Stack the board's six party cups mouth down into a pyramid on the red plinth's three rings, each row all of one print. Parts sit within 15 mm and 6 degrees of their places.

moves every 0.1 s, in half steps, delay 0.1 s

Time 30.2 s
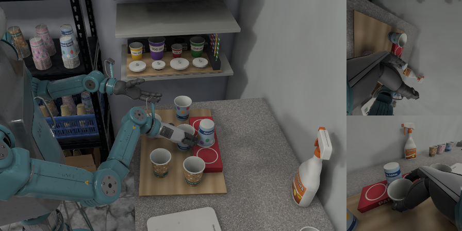C542 R515711450545569557578500438067t515506625i521587625m504589625e454680369 L483675473580457457446418480088t515505624i521402625m504402626e361692490

R500488500t500504500i500495500m500495500
R500474500506500501500t500502500i500499500m500499500
R500464498515500505500t500506500i500497500m500499500e513500481
R499462492526500509500t500509500i500495500m500498500e511504470
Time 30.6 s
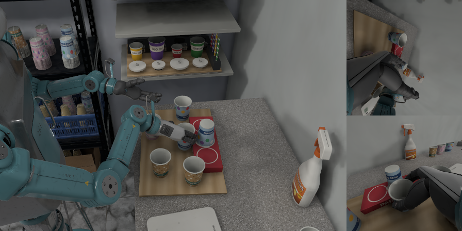C542 R515707450544568559579503438061t515508624i521584625m504585625e455680368 L483675473580457457446418480088t515505624i521402625m504402626e361692490

R496462491532500510500
R492466487537498512500t501508500i500493500m500497500
R489468486537498512500m500496500
R487468484537498512500
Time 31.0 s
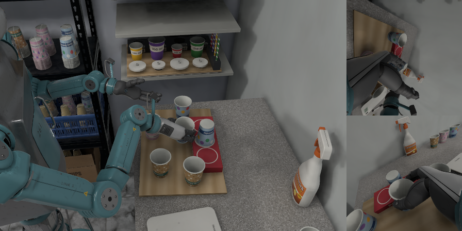C542 R513699448538555574578524442057t515511624i521583625m504584625e456682361 L483675473580457457446418480088t515505624i521402625m504402626e361692490

R485470484537500512500e490518459
R485472482537500512500t500507500i500496500m500499500e488516457
R482472481537498512500t500505500i500497500
R482472481537498512500t500503500i500498500
